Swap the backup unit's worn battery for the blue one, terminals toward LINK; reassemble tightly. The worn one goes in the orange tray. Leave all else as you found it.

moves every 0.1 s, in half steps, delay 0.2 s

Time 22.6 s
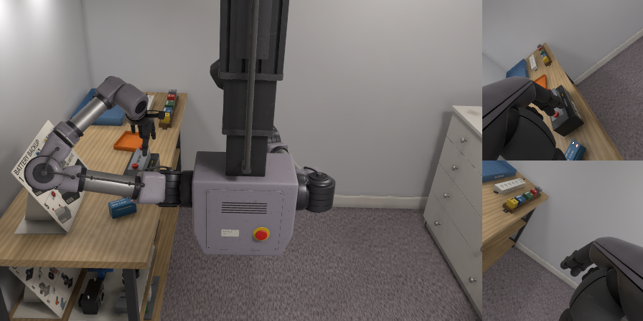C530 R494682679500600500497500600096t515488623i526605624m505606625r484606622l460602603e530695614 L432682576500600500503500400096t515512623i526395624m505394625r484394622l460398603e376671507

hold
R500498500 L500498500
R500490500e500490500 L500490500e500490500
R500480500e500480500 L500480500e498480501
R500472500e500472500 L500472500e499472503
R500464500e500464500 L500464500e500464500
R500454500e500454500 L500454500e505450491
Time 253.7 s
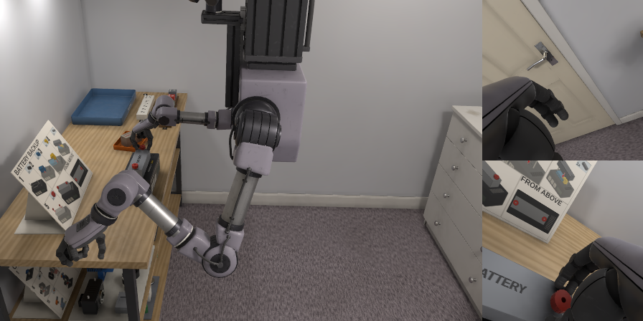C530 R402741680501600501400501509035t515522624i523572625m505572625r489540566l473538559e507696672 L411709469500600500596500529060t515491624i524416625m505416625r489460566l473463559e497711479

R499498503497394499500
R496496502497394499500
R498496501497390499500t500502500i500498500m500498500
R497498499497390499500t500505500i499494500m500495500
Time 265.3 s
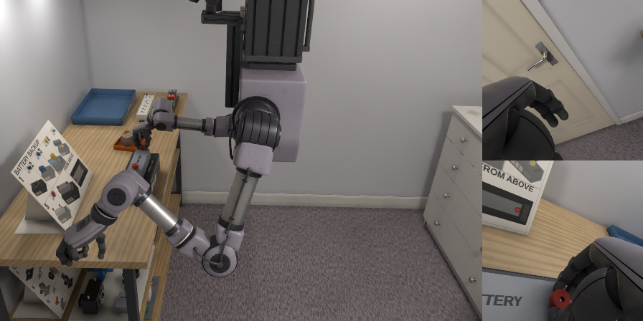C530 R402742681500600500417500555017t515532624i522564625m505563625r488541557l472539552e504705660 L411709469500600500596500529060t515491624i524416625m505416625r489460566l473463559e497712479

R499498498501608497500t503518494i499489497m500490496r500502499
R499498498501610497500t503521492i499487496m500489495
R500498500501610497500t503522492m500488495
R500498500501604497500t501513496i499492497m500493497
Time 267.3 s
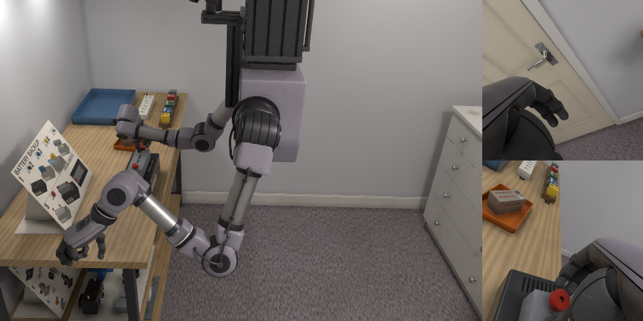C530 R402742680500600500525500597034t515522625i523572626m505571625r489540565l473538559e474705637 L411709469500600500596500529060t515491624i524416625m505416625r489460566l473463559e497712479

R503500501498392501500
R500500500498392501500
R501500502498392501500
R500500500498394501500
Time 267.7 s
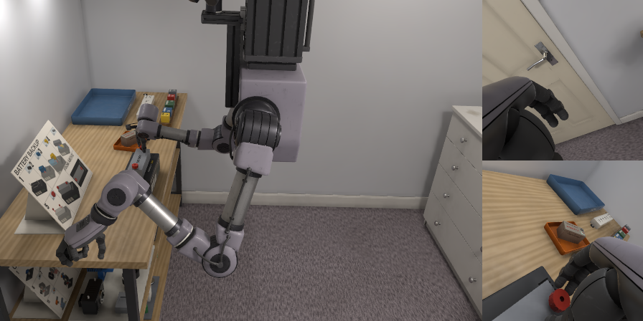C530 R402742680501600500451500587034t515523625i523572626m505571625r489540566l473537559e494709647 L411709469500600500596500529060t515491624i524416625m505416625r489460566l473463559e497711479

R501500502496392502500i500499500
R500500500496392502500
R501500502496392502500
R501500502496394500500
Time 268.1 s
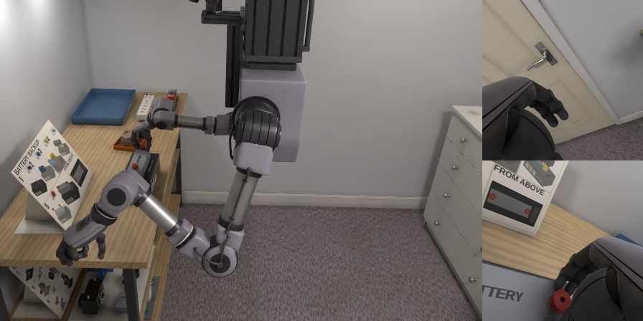C530 R402742680501600501404501528034t515522625i523572626m505571625r489540566l473537559e506700667 L411709469500600500596500529060t515491624i524416625m505416625r489460566l473463559e497711479

R502500504497394499500
R501500502497392499500
R501500502497392499500
R500500500497392499500t500504500i500497500m500497500
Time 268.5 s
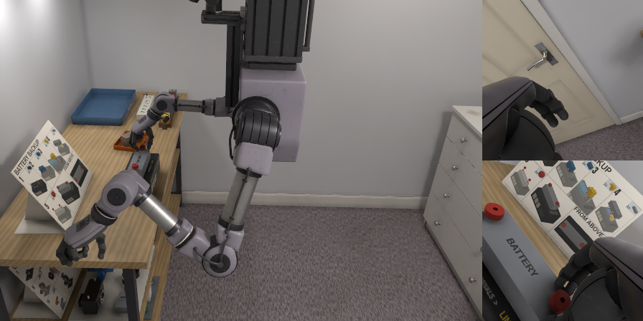C530 R402742681500600502412501453034t515522625i523571626m505571625r489540566l473537559e502688679 L411709469500600500596500529060t515491624i524416625m505416625r489460566l473463559e497712479

R499500498497392499500t500506500i499494500m500495500
R498500496498400496500t500506500m500495500
R500500496498418496500t500506500i499494500m500495500
R501498497500450496500t500502500i500498500m500499500
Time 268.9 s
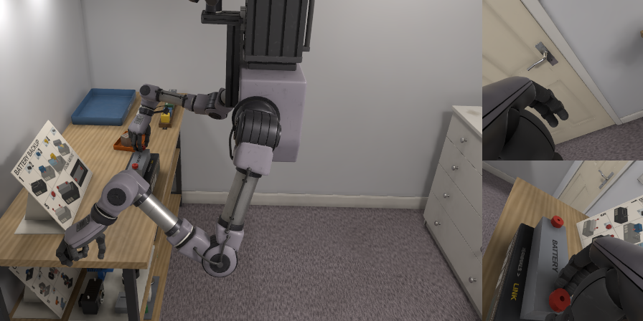C530 R402742681498600501470501405028t515526625i522569626m505568625r489540566l473537559e479687672 L411709469500600500596500529060t515491624i524416625m505416625r489460566l473463559e497712480

R502498499501500497500t501510497i500494498m500495498r500500499l500500499
R502500499501546497500t502520493i499490496m500491496r500500497l500500498
R503502501501580497500t502523491i499488496m500490496l500500497
R502500499500600500500t504525490i499486496m500491496r500500497
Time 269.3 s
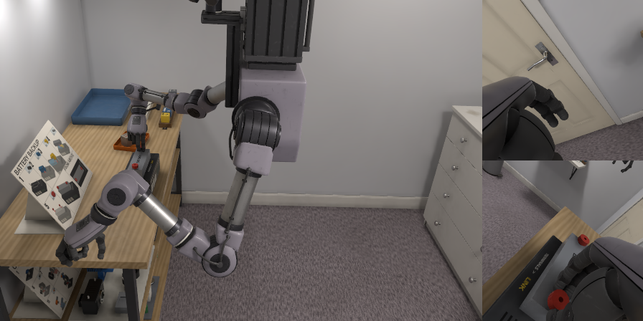C530 R402742681499600500504500400020t515530625i522565626m505564625r489540566l473537559e466683665 L411708469500600500596500529060t515491624i524416625m505416625r489460566l473463559e497712479

R504498498498610501500i499486495m500491496r500500497l500500498
R504500498498610501500i499485495l500500498
R501500497498608501500t505523491i499486495r500500497l500500498
R501500497499608503500t505522492i499487496m500492497l500500498
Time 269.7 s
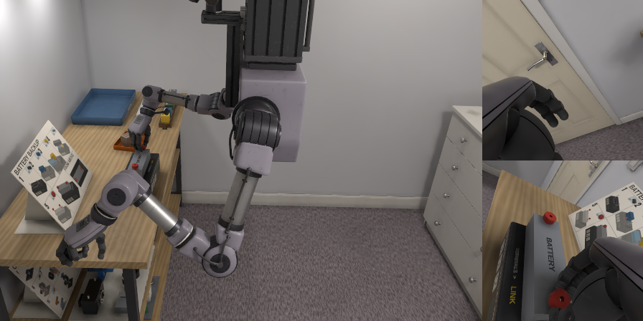C530 R402742681501600502442502419016t513533624i522564625m505562624r489540562l473537556e489688676 L411709469500600500596500529060t515491624i524416625m505416625r489460566l473463559e497711479

R501500497499608503500t506520492i499488496r500501497l500501498
R500500496499610503500t505519493m500493497r500501497l500501498
R500500496501610502500t505518494i499489497m500493497
R498498496501610502500r500501498l500501499
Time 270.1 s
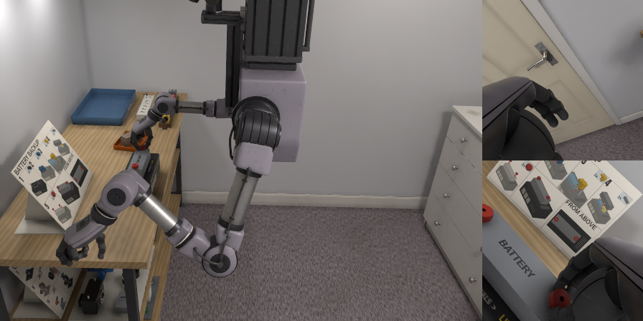C530 R402742681501600500402501482016t514533624i522564625m505562624r488541559l473538553e506691677 L411709469500600500596500529060t515491624i524416625m505416625r489460566l473463559e497711479

R498500496501612502500t505517494l500501499
R499500498501612502500m500494497r500501499
R497500497502610499500
R497498497501610497500i499488496l500501499
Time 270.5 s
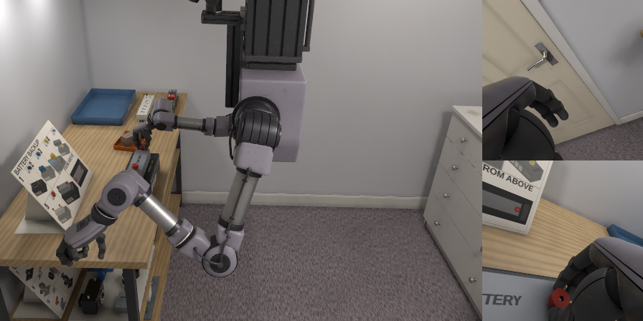C530 R402742681500600499417500555016t515532624i522565625m505562624r488542556l473539552e504704660 L411709469500600500596500529060t515491624i524416625m505416625r489460566l473463559e497712479

R497498497501610497500t504519493i499488496m500494497
R497500499501612497500
R497498499501610497500t504521492i499487495m500493497
R497498499502600499500t502513496i499492498m500496499
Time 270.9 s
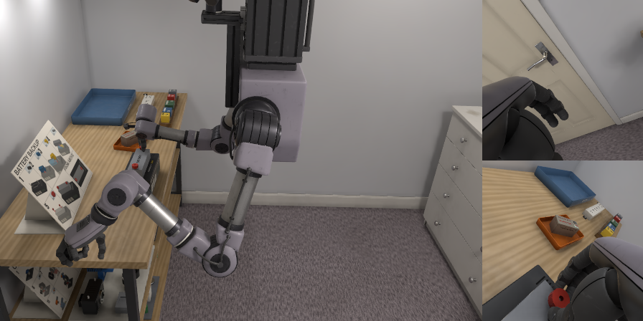C530 R402742680499600499480501598016t515532624i522564625m505561623r488543555l472540551e487709642 L411709469500600500596500529060t515491624i524416625m505416625r489460566l473463559e497712480

R497498499502582499500t500502500i500499500m500499500
R498498501501552497500t500499500i500501500m500501500
R500498500501500497500
R499498498499454498500t501500500i500501500m500501500
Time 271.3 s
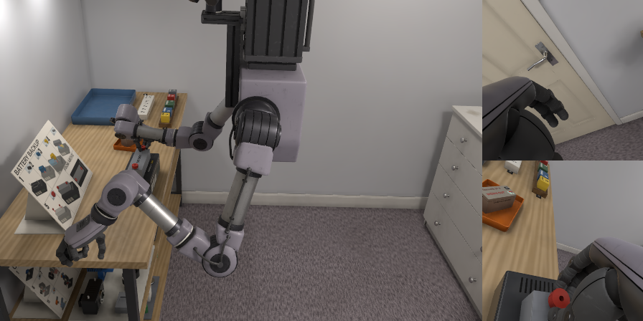C530 R402742680499600500548501588017t515531624i522565625m505562624r488543555l472540551e469702636 L411709469500600500596500529060t515491624i524416625m505416625r489460566l473463559e497712479

R502500499500418500500t501500500i500501500
R500500500500402500500t501496500i500504500m500504500
R501502502500394500500t500493500i501506500m500508500r500498504l500499504
R501500502500392500500t500493500i500504500m500510501r500497506l501498505
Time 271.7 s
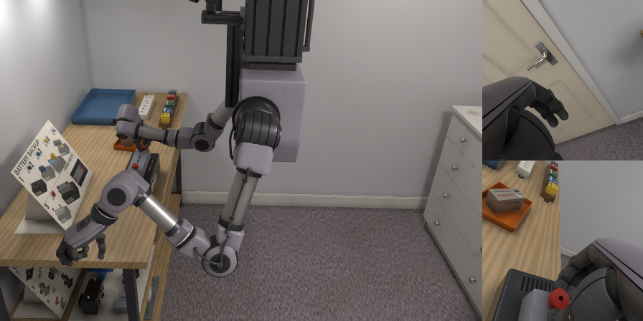C530 R402742680500600500526500597021t515530624i522567625m505563624r488543555l472540551e474705637 L411709469500600500596500529060t515491624i524416625m505416625r489460566l473463559e497712479

R503500501499390503500m500505501r500498508l501498506
R502500499498392501500m500500501l500499504
R500500500498392501500r500500504l500500503
R500500500498392501500m500499500l500500502
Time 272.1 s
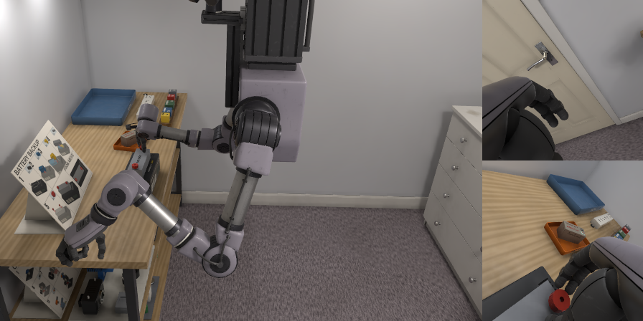C530 R402742680501600500451500587035t515523624i523572625m505573625r489540561l473538556e494709647 L411709469500600500596500529060t515491624i524416625m505416625r489460566l473463559e497711479

R501500502498394501500
R501500502496392502500r500500501
R502500504496394500500
R502500504497394499500
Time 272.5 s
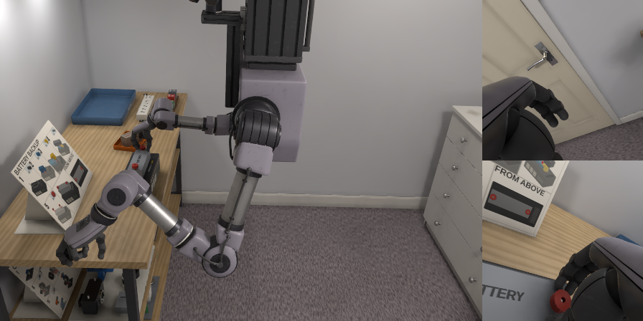C530 R402742680501600502404500528035t515522624i523572625m505571625r489540565l473538559e507700667 L411709469500600500596500529060t515491624i524416625m505416625r489460566l473463559e497711479

R500500504497392499500
R500500504497392499500
R501500502497394499500
R500500500497392497500t500502500i500497500m500498500
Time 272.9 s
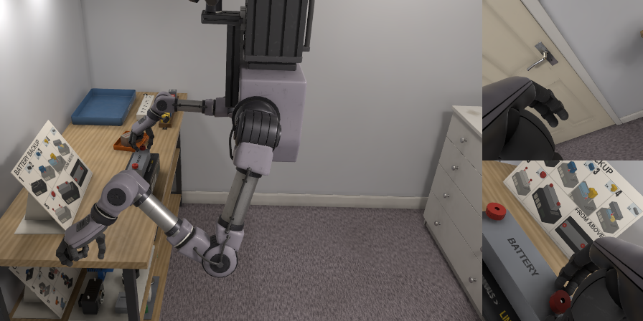C530 R402742681500600502412501452035t515522624i523572625m505571625r489540566l473538559e502688679 L411709469500600500596500529060t515491624i524416625m505416625r489460566l473463559e497712479

R499500498497390497500t500506500i499494500m500495500
R499500498498400496500t500509500i500495500
R500500496498418496500t500504500i500495500m500495500
R502500495500442496500t500503500i500495500m500495500
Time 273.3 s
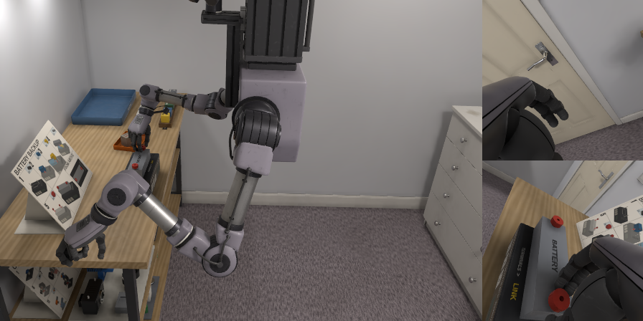C530 R402742681498600501470500405030t515524624i522569625m505569625r489540566l473538559e479687672 L411709469500600500596500529060t515491624i524416625m505416625r489460566l473463559e497712480

R503500497500470496500i500499500m500499500
Rt501513496i500495498m500496498r500500498l500500499
Rt502523492i499491497m500492496r500500497l500500497
Rt503526490i499488496m500490495r500500497
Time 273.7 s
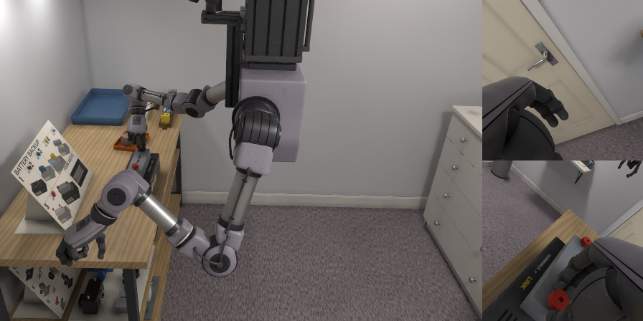C530 R402742681499600500513500401021t515528624i522564625m505563625r489540566l473538559e462681663 L411709469500600500596500529060t515491624i524416625m505416625r489460566l473463559e497712480

R501498497500508500500r500500497l500500498
R501498497500530500500t504526490i499487496m500490496r500500497l500500498
R502500499500556500500r500500497l500500498
R502500499500584500500r500500497l500500498
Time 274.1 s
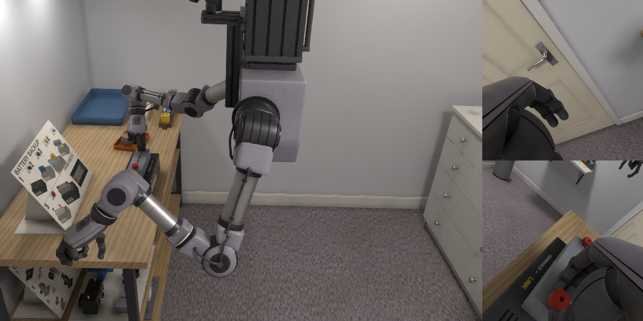C530 R402742681499600500512500401016t514531624i522563625m505562624r489540562l473538556e462681663 L411709469500600500596500529060t515491624i524416625m505416625r489460566l473463559e497712479

R502500499500600500500m500490496r500501497l500501498
R502500499498610501500
R501500497496610502500t505524491r500501498l500501498
R501500497496610502500
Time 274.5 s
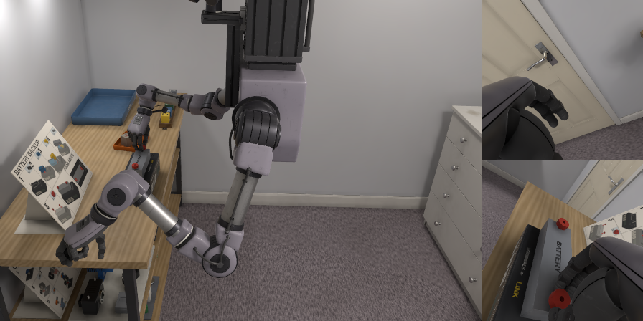C530 R402742681500600502459502409016t514532624i522564625m505562624r489540559l473538554e482687673 L411709469500600500596500529060t515491624i524416625m505416625r489460566l473463559e497711479

R501500497499610503500t504523492i499488496m500491496r500501499l500501498
R500500496499610503500t504522492m500492497
R500500496499610503500t503521492r500502499l500501499
R500500496501612502500
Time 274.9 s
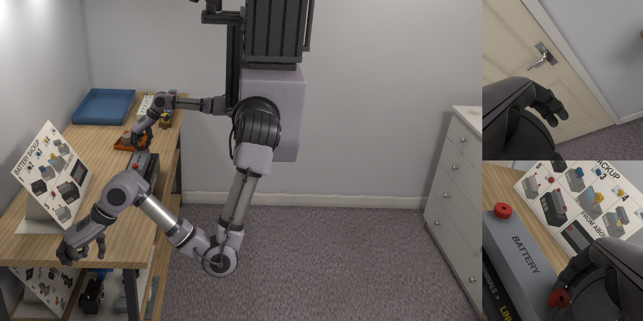C530 R402742681501600501407501463016t515532624i522564625m505562624r488541557l472539551e503689679 L411709469500600500596500529060t515491624i524416625m505416625r489460566l473463559e497711479

R498500496501612502500t503520493i499489497
R498500496501610502500
R499500498500610500500
R497500499502608499500m500492497
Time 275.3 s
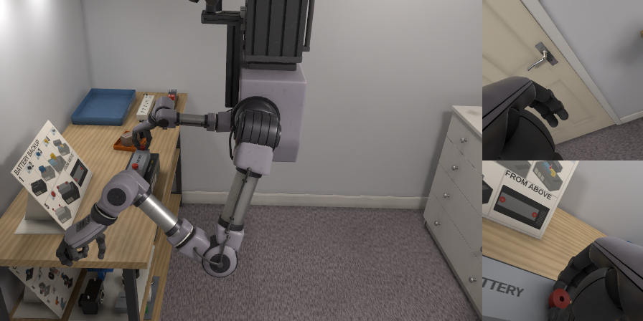C530 R402742681500600500408500538016t515532624i522564625m505562624r488543556l472540551e506701665 L411709469500600500596500529060t515491624i524416625m505416625r489460566l473463559e497712479

R497500499501612497500t504519494m500493497
R499500498501610497500t504519494i499490497
R499500498502610499500t503518494
R497500499502610499500t503517494i499491497m500494498
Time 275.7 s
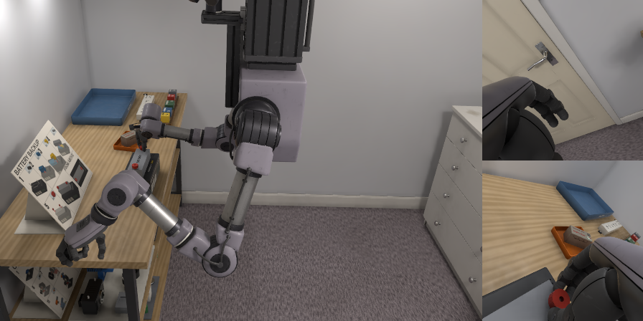C530 R402742681500600499461501592017t515531624i522564625m505562624r488543556l472540551e492709646 L411709469500600500596500529060t515491624i524416625m505416625r489460566l473463559e497712480

R497500499501602497500t502510497i500494498m500497499
R499500498501584497500t501502500i500499500m500499500
R500498500502550499500t501500500i500501500m500500499
R500500500500502500500t501500500m500500499
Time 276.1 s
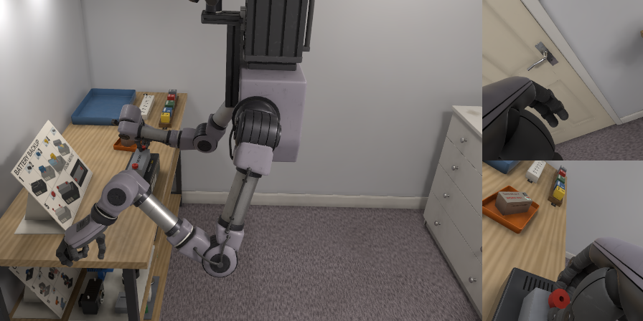C530 R402742680500600499536501593017t515531624i522564625m505562625r488543556l472540551e472704636 L411709469500600500596500529060t515491624i524416625m505416625r489460566l473463559e497712480

R500500500500454500500t501500500i500501500
R502500499500418500500t501499500i500501500m500501500
R502500499500400500500t500496500i500504500m500504500
R502500499500392500500t500492500i501507500m500508501r500498504l500499504
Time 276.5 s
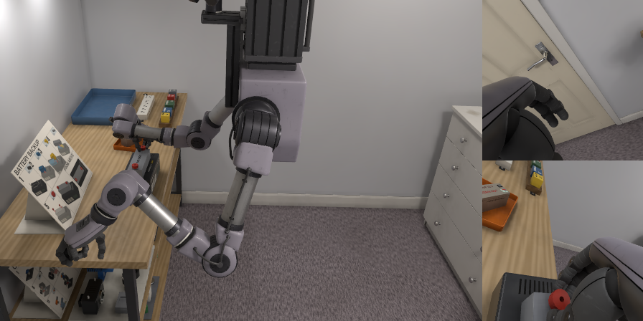C530 R402742680500600500541500591021t515529624i522566625m505564624r488543556l472540551e470703636 L411709469500600500596500529060t515491624i524416625m505416625r489460566l473463559e497712479

R500500500500392500500m500507501r500499505l501498505
R501500502500392500500t500497500i500502500m500503501r500499505l501498506
R501500502498392501500r500499505l500499504
R503500501498394501500r500499505l500500503
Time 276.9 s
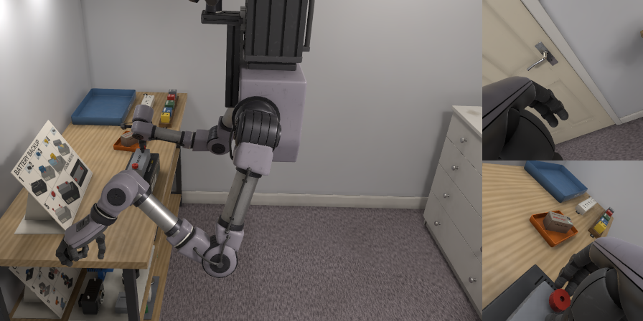C530 R402742680501600500478500598032t515524624i523571625m505570625r488542558l472539553e489709643 L411709469500600500596500529060t515491624i524416625m505416625r489460566l473463559e497711479

R503502501496392502500r500499504l500500502
R502502499496392502500i500499500
R500502500496392502500l500500501
R501502502498392501500
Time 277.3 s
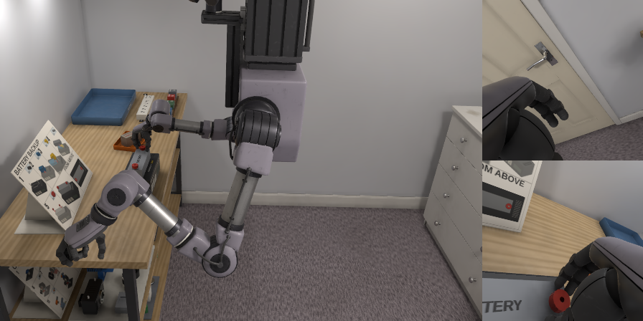C530 R402742680501600501411500546034t515522624i523572625m505571625r489541565l473538558e505703662 L411709469500600500596500529060t515491624i524416625m505416625r489460566l473463559e497711479

R502502504497394499500
R502502504497392497500
R501502502497392497500
R500502500497394499500
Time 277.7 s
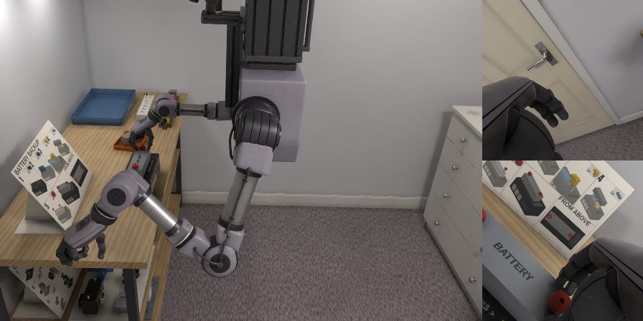C530 R402742681500600502404501471034t515522624i523571625m505571625r489540566l473538559e505690678 L411709469500600500596500529060t515491624i524416625m505416625r489460566l473463559e497711479

R502502499497394499500t500503500i500497500m500497500
R502502499497392499500t500505500i500495500m500495500
R501502497498398496500m500495500
R501502497500416496500t499504500i500495500m500495500
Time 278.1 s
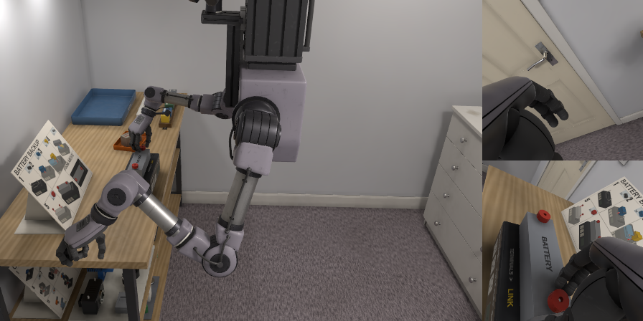C530 R402742681499600501452501412033t516523624i523571625m505570626r489540566l473538559e486687675 L411709469500600500596500529060t515491624i524416625m505416625r489460566l473463559e497712480

R503500497500452496500t499504500i500495500m500495500
R504500498501502497500t500504500i500496500
R501502502501548497500t501508498i500497499m500497498
R501502502502584499500t502518494i499493497m500493496r500500497l500500497
